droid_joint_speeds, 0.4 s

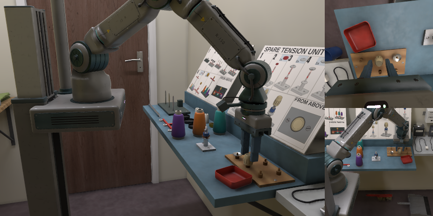R joints 37 54 2 82 -1 44 -45, 547 -350 49, 0 1 -100, -16 99 1, 38. Torso joints 556. Base. Camera 255 -1034 365, 7 97 -25, 100 -7 -1

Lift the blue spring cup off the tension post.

[-0.05, -0.34, 0.00, 0.34, 0.01, 0.00, 0.05, 0.69, 0.000, 0.000, 0.000, 0.000]
